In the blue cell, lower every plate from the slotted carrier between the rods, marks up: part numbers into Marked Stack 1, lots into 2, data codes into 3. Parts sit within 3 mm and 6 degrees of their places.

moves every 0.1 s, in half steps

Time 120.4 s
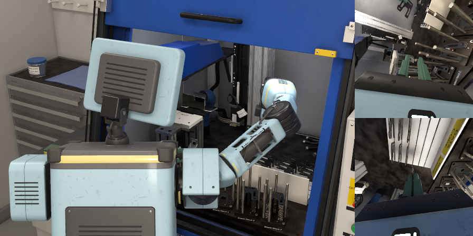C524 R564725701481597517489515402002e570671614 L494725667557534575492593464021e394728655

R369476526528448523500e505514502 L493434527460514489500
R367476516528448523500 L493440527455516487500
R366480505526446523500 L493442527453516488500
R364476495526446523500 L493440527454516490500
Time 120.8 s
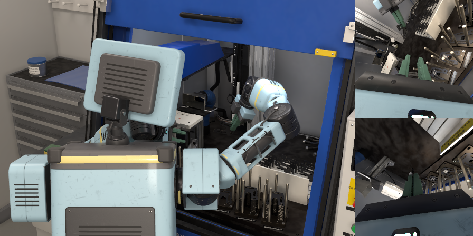C524 R536720705458587524523536409002e571673615 L493712673568550554493578437021e390724657

R363480483526446523500 L494452525459514492500
R365482473528446523500 L495462518468512492500
R374484464525448522500 L498476510482508495500
R388484461522452521500 L499490503492502497500
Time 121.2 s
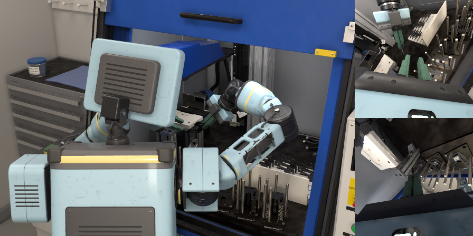C524 R507715700436575519547557432002e571675617 L491703677574557535491561421021e390720658

R416490465516464517500 L500498500497500499500
R448494477511478510500e502516505
R477498488
R494500496501498502500
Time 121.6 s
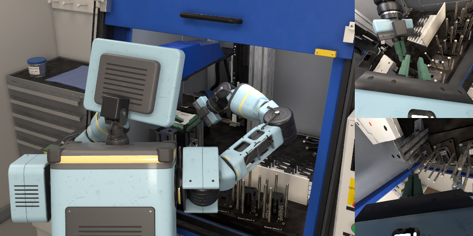C524 R495714694428568513553566447002e571678619 L491703677574557535491560421021e390720658

hold
hold
L502502504505494491500
L506504508509486481500
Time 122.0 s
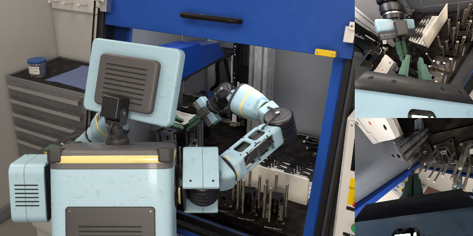C524 R494714694428568513553566447002e571678619 L492704678576553538496562422021e390721658

L510508513514478467500
L515510518520470456500
L513512520524468450500
L513508518526468451500
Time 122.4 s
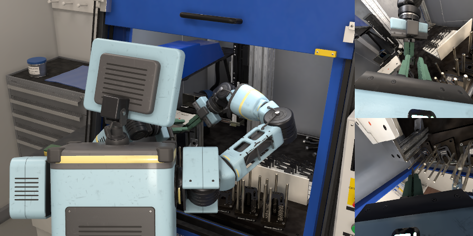C524 R494714694428568513553566447002e571678619 L494706682577521560533568435021e389737653

L509506516521474460500
L507504510517480468479
L503504507511488482500
hold
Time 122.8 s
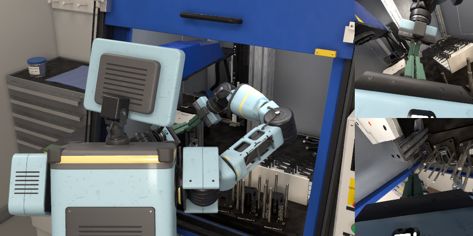C524 R495714694428568513553566447002e571678619 L496707684571500571553566447003e394751644

hold
R500500500500500500520
hold
R500500500
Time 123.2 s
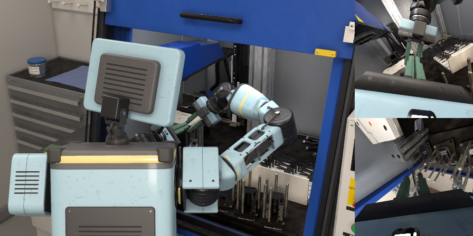C524 R495714694428568513553566447022e571678619 L496707684571500571553566447002e394751644

hold
R500498500
R510492498
R523482498498502501500
R546480505493510499500 L502500495502500504500
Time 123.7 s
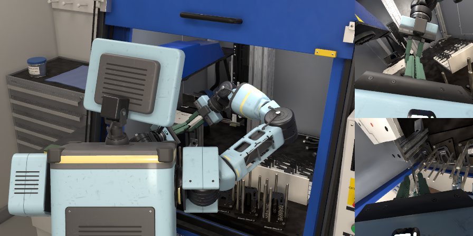C524 R497712694428568513553566447022e571678618 L496707684571500571553566447002e394751644

R569484517488522497500 L507504490502502510500
R586500529480536496500 L515510480505508522500
R595516541473546494500 L522516470510512533500
R599528541470552492500 L526518464514514540500
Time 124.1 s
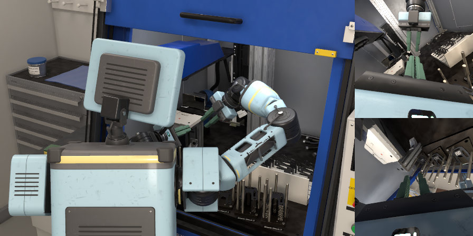C524 R514712700434572520539556427022e573676615 L499709680574507567540576448002e393747647

R601530534470552492500 L527522462513516544500
R604534526470554492500 L526522460514516546500
R605536519470554492500e501502502 L526522460514516546500
R603538509469554490500 L526522460514516546500
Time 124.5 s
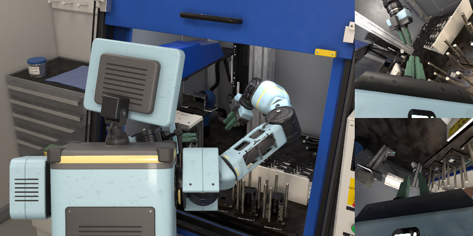C524 R536719706448581526508535407022e572676615 L504713671576526560506589455002e395734653

R602542502469554490500 L526522460514516546500
R600544494472552491500 L524522461514514546500
R599546486472552491500 L524522461514516546500
R595550477470554492500 L523522463513514544500
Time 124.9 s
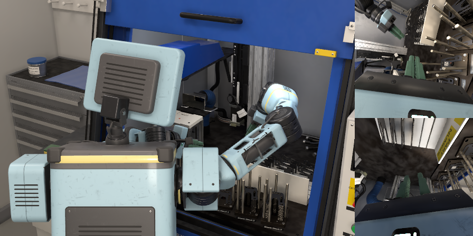C524 R558728705463590524471513405022e572676615 L509718663570545556470589466002e402721655

R588554471470554492500 L518522468511512539500
R574556469474546492500 L512522477508510527500
R558556472480536494500 L508518488504506514500
R534544483487522495500 L503510497502502505500
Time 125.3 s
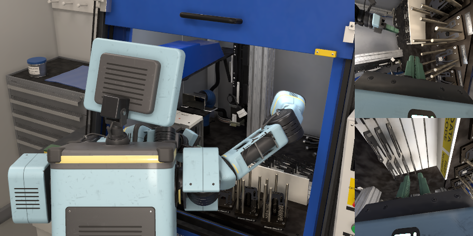C524 R575740699475595517441498420022e573678615 L512723658563556554450582474002e408715654

R516528493495510498500 L502504499
R504512498497502499500
L500500500
hold
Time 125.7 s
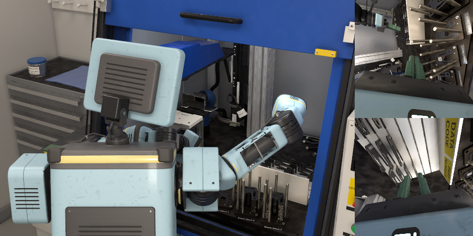C524 R577744698476596514437496422022e573679615 L513723658563556554449582475002e409715654

hold
R498508501502496499500 L500512500
R495518502504490498500 L499528498
R491532504504486498500 L500550500
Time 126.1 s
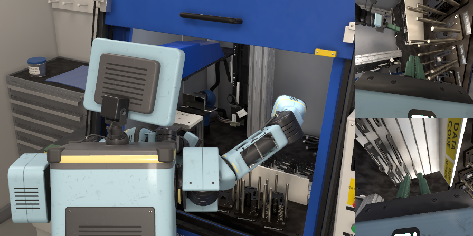C524 R576746698477596515440498420022e573679615 L512726658563556554449582475002e408716654

R488542508504486498500 L500568500499500498500
R486550508503490497500 L501584502500496489500
R487550510 L502590504501490478500e479572488
R488548508 L505588506503484463500
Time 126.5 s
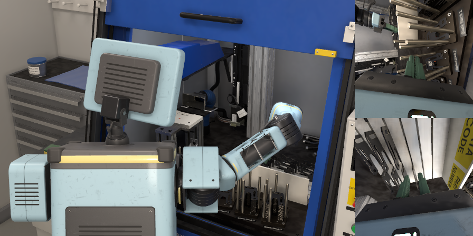C524 R573756700477596515446500416022e573683618 L513743658565551556457586473002e405728652

R490544507 L506580508504482454500
R492534506 L505566506501482458500
R495522504 L503552503500486467500
R498512501 L504532500500492480500
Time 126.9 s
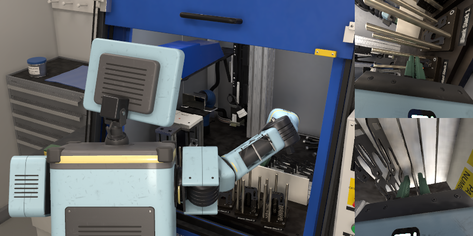C524 R571763701477596515446500416022e572686620 L513758660569530566487595470002e401748644

R500504500500498500478 L504516500500496491514
L504504500
hold
hold
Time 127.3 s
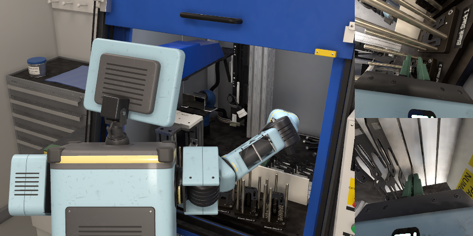C524 R571764701477596515446500416003e572686620 L514760659569527567492595470016e401751642

hold
R500488500 L502500495
R500470500 L507500486
R500436500 L513496475
